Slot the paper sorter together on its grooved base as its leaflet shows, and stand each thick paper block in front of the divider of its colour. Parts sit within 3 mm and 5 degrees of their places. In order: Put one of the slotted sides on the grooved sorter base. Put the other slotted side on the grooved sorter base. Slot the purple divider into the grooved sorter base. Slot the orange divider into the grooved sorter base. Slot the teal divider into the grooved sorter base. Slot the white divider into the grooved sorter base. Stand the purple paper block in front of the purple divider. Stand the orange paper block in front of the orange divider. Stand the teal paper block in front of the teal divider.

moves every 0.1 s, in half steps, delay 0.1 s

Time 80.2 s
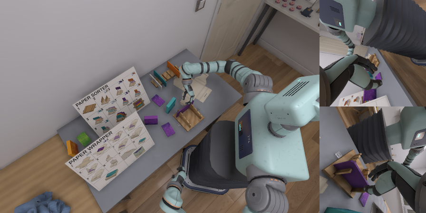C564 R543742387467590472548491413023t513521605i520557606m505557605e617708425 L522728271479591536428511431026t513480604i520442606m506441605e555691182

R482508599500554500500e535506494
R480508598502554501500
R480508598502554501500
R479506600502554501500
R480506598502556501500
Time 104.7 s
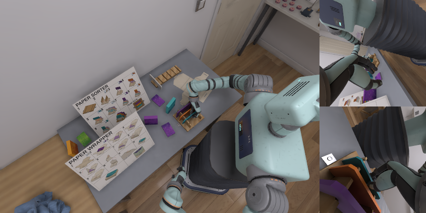C564 R555759364466591477562503421000t513532605i521545606m505546605e622726408 L522728271479591536428511431026t513480604i520442606m506441605e555691182

hold
hold
R502500501t502511496i498494498m500495498
R502500501500500503500t499500500i500499500m500499500
R503500500504500505500t500499500i500501500m500501500
R503498500510500507500t500499500i500502500m500502500
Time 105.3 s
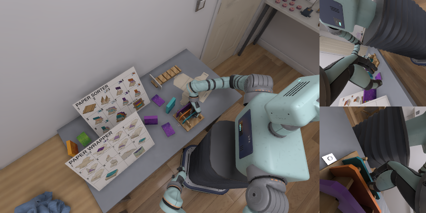C564 R555759364465591477562504421003t513531605i522546607m506546605e622726408 L522728271479591536428511431026t513480604i520442606m506441605e555691182

R504496498511500509500t501499500i500503500m500503500
R504496495510500510500t501498500i501507501m500503500
R505492494510500510500t500493499i501513499m500508500
R506488495511500509500t500490499i499514498m500509500
R505474496t499493499i499509497m500507500
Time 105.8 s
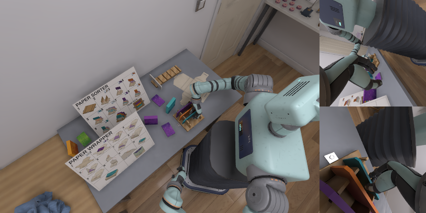C564 R555758363457590488561519423017t513524605i521554606m506554605e625727407 L522729271479591536428511431026t513480604i520442606m506441605e555691183

R503456500t500497500i499504499
R494432511499504502500t500501500i499500500
R483420522496514502500t500501500e474464541
R459440547492530501500e485478523
R437470573489546501500e495494506
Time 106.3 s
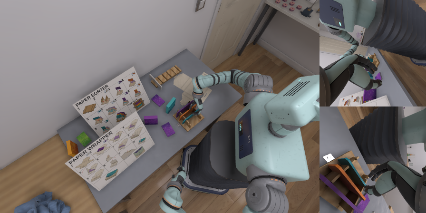C564 R551743369455589492551518416023t513521604i520558605m506557605e620720415 L522729271479591536428511431026t513480604i520442606m506441605e555692182

R428488584489552501500e496504495
R427496585490554503500e491510488
R424496586490554503500e484512488
R426498584489554504500e475514486
R424498586489556504500e470514487
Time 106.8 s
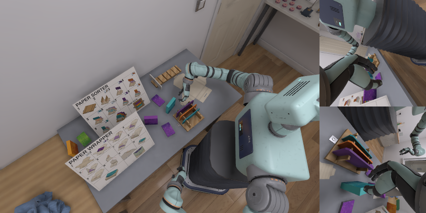C564 R531741393452588505504508400023t513521604i520558605m506557605e616722414 L522728271479591536428511431026t513480604i520442606m506441605e555691182

R426498587490556503500e463510486
R424496586492554504500e457508487
R426496584492554504500e453504486
R426498584490556503500e447500487
R426498584490556503500e443496489
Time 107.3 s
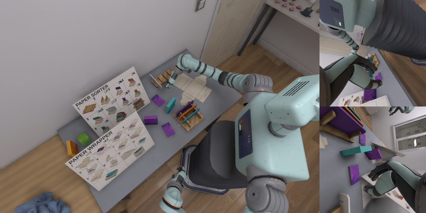C564 R510741418457588520454497411023t513521604i520558605m506557605e603722411 L522728271479591536428511431026t513480604i520442606m506441605e555691182

R426500584492554504500e439492488
R428508581492552504500
R445536561493540502500
R466562537496526502500
R487562517502514501500
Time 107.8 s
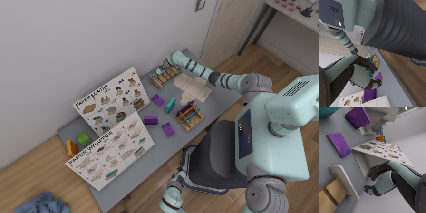C564 R494749437465590527423490437023t513521604i520558605m506557605e589720408 L522729271479591536428511431026t513480604i520442606m506441605e555691182

R499548504
R503532500
R501520498
R501512498
R501506498
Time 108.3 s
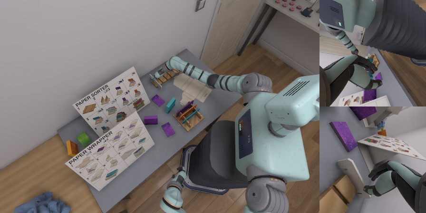C564 R494758438466589530422491438023t513521604i520558605m506557605e588722406 L522728271479591536428511431026t513480604i520442606m506441605e555691182

hold
R503498500
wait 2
R503510500498502499500t500502500i500498500m500498500
R503522500t500504500i500496500m500496500
R501522498t500504500m500496500
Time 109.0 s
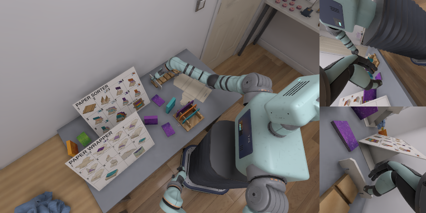C564 R494760438466590529421491439022t513522604i520557605m506556605e588722405 L522728271479591536428511431026t513480604i520442606m506441605e555691182

R501516498t500504500i500496500m500495500
R503510500t500504500i500496500m500495500
R503504500t500504500i500496500m500495500
Rt500504500i500496500m500495500
Rt500504500i500495500m500495500
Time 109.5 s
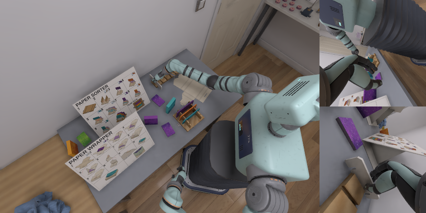C564 R494764438467590529421491439009t513528604i520551605m506549605e588723404 L522728271479591536428511431026t513480604i520442606m506441605e555691182

Rt500504500m500495500
Rt500501500i500495500m500499500
Rt500499500i500495500
R503498500t500502499i500497500m499498499
Rt500511497i499497498m499494498
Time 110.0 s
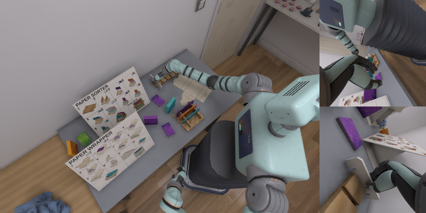C564 R494764438466590529421491439004t513529605i520545606m506546606e588723404 L522728271479591536428511431026t513480604i520442606m506441605e555691182

Rt502519493i498494497m499491496
Rt503523490i498491495m499489494
hold
Rt502521491
hold
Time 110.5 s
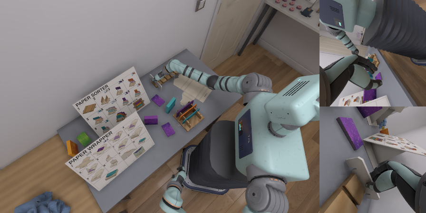C564 R494765438466590529421491439001t513532604i520545605m505545605e588723404 L522728271479591536428511431026t513480604i520442606m506441605e555691182

Ri497491496
hold
Rt504521491
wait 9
R501480498
R501458498
R503432500
